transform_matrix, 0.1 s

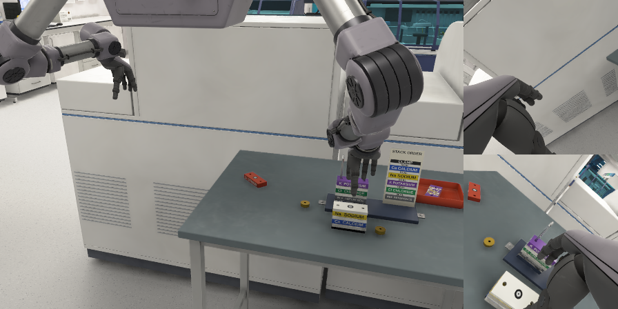R 204 -383 135, 0 0 -100, 100 5 0, 78, tips 15 0 124, 25 93 126, 5 93 125, -15 93 122, -38 92 108. L 397 395 289, 0 0 -100, -100 0 0, 96, tips 15 12 123, 26 -105 124, 5 -106 125, -16 -106 122, -40 -102 103. Base. Camera -837 -344 628, 89 26 -38, 27 -96 -1
right matrix: -0.046 0.999 0.003 0.204 0.999 0.046 -0.004 -0.383 -0.004 0.003 -1.000 0.135; gripper: 0.078; thumb: 0.015 0.000 0.124; index: 0.025 0.093 0.126; middle: 0.005 0.093 0.125; ring: -0.015 0.093 0.122; little: -0.038 0.092 0.108
left matrix: 0.000 -1.000 0.000 0.397 -1.000 0.000 -0.001 0.395 0.001 0.000 -1.000 0.289; gripper: 0.096; thumb: 0.015 0.012 0.123; index: 0.026 -0.105 0.124; middle: 0.005 -0.106 0.125; ring: -0.016 -0.106 0.122; little: -0.040 -0.102 0.103
base: 0.000 0.000 0.000

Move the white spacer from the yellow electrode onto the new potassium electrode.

right matrix: -0.046 0.999 0.002 0.196 0.999 0.046 -0.005 -0.383 -0.005 0.002 -1.000 0.101; thumb: 0.015 0.001 0.124; index: 0.025 0.093 0.125; little: -0.037 0.092 0.108
